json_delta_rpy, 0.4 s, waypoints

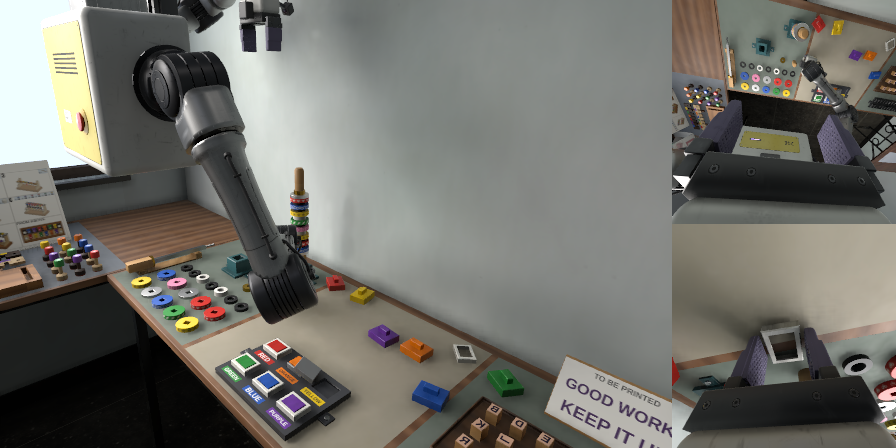R 281 -146 16, 0 0 -100, -100 7 0, 48. L 340 0 638, 0 0 -100, 0 -100 0, 94. Base. Camera -303 -949 583, 65 68 -34, 73 -69 2

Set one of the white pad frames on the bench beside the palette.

{"right": {"position": {"x": -1.9, "y": -3.0, "z": 4.0}, "rotation": {"roll": 0.0, "pitch": -0.1, "yaw": 0.0}, "grip": 0.31}, "left": {"position": {"x": 0.0, "y": -0.2, "z": 0.0}}}
